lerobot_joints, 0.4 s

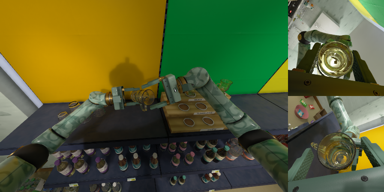R joints 50 34 -34 106 -96 84 -138, 418 -45 253, -6 94 -35, 26 35 90, 91. L joints 48 26 -46 83 -60 64 22, 482 0 214, -4 -99 10, 47 7 88, 57. Torso joints 647. Base. Camera 100 -5 500, 80 -5 -60, -6 -100 0
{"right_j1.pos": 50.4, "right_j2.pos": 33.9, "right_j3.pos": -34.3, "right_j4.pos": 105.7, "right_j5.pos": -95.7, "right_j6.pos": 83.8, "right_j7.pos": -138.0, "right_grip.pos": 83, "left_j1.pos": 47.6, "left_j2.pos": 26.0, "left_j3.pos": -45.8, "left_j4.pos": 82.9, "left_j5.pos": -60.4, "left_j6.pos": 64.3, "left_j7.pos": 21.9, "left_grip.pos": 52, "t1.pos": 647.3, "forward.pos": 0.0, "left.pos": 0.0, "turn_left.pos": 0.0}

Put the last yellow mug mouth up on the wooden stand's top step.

{"right_j1.pos": 50.2, "right_j2.pos": 33.2, "right_j3.pos": -34.8, "right_j4.pos": 106.0, "right_j5.pos": -96.3, "right_j6.pos": 83.0, "right_j7.pos": -137.3, "right_grip.pos": 83, "left_j1.pos": 47.5, "left_j2.pos": 26.0, "left_j3.pos": -45.8, "left_j4.pos": 83.0, "left_j5.pos": -60.3, "left_j6.pos": 64.2, "left_j7.pos": 22.0, "left_grip.pos": 42, "t1.pos": 647.4, "forward.pos": -0.1, "left.pos": 0.1, "turn_left.pos": 0.0}
